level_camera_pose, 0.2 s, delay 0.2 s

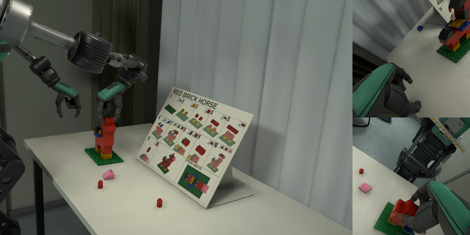R -215 382 1273, 0 100 0, -88 0 -48, 16, tips 15 25 124, 15 66 125, 7 45 63, -10 43 56, -22 42 51. L -410 430 1480, 0 100 0, -95 0 -31, 28, tips 15 -17 124, 15 -77 125, 7 -44 74, -10 -40 66, -21 -39 60. Camera 537, 2 27 96, 100 -6 0
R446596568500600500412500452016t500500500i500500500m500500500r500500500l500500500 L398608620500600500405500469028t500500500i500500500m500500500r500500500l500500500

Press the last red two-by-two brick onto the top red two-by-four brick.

R446596569500600500413499451020t501497500i502504500m500499501r500499500 Li500499500l499499500
